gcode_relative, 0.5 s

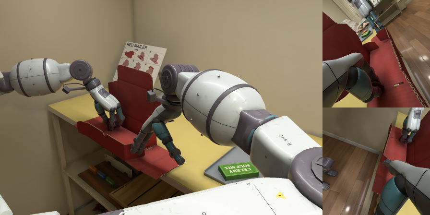R 612 -47 923, -20 -37 -91, 11 91 -40, 119, tips 19 -37 140, 38 178 119, 11 187 129. L 704 318 874, 16 3 -99, -26 97 -1, 0, tips 20 -45 153, 30 -62 154, 5 -67 154. Base. Camera 141 -510 1377, 66 64 -40, 70 -72 0

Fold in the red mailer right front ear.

T1 G91 G1 X23.1 Y45.8 Z1.6 A-1.0 B-6.0 C8.0 S119.0
T1 M100 (middle) -12.5 5.4 -7.4
